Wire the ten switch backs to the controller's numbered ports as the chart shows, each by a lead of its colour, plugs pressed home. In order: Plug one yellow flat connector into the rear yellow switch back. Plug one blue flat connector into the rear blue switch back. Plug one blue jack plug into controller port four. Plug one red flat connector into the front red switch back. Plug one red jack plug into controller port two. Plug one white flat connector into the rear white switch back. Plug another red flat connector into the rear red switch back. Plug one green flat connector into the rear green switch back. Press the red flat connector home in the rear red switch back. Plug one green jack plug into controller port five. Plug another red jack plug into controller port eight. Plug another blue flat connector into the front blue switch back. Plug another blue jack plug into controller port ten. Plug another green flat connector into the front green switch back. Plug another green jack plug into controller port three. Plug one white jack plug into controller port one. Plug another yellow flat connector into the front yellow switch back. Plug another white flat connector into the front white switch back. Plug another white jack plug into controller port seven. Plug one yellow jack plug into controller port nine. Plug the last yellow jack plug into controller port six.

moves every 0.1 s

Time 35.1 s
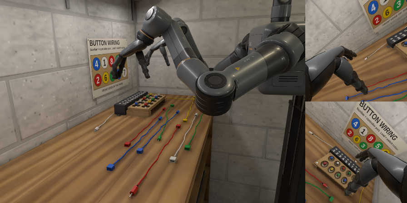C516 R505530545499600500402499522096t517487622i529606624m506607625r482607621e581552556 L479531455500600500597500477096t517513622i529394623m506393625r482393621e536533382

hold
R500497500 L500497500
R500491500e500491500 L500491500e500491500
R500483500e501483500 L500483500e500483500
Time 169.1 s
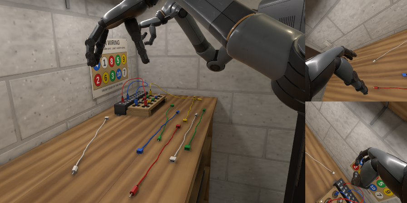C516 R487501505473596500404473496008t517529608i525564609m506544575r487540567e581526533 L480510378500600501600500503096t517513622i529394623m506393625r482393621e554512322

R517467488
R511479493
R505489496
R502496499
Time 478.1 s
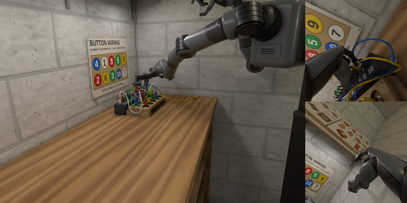C516 R562456572424557533448418522043t517506619i527587620m506544575r487540567e643532555 L475575581464586465590523464000t512464607i525444609m506455564r486457556e536507505

Lt507487494i499515491
hold
R502500503
hold
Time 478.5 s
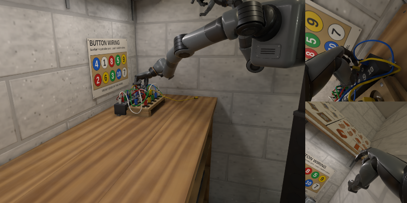C516 R562456573424557533448418522043t517506619i527587620m506544575r487540567e643532555 L476575581466588467591522464000t512464607i525444610m506455564r486457556e535506504

hold
R499501501 L504503503t508486494
L504504503500500500500
L505504504496500503500
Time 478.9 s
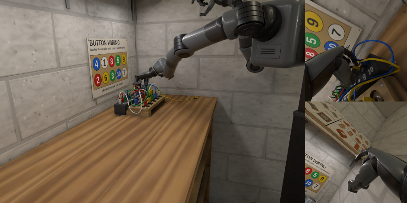C516 R562457572425557533448418522043t517506619i527587620m506544575r487540567e643532555 L476575581465588467591522464000t511464607i525444610m506455564r486457556e535506505

L505505504493501505500
L505506504493501505500
L505507503494500504500
L504508502t508486493i499516490
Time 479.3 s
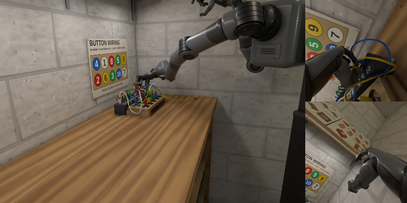C516 R562457573425557533448418522043t517506619i527587620m506544575r487540567e644532555 L476575581459581458589526462000t512464608i525444610m506455564r486457556e542510510

L503507502499501500500
hold
hold
hold
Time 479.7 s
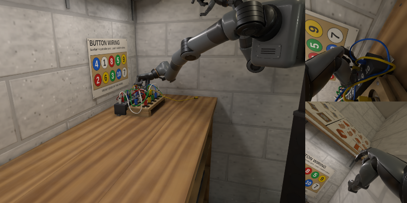C516 R562456572424557533448418522043t517506619i527587620m506544575r487540567e644532555 L476575581458580458588526461000t512464608i525444610m506455564r486457556e543510511

L504507502
L505508502
L505509502500500500500
L505510502
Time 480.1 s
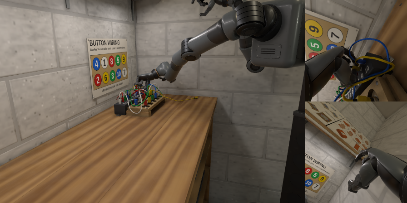C516 R562456572424557533448418522043t517506619i527587620m506544575r487540567e643532555 L476576581457580458588527462000t512463607i525444611m506455564r486457556e544511511

L505512502500501500500
L504512503501501500500
L503512502
L503511502500501500500
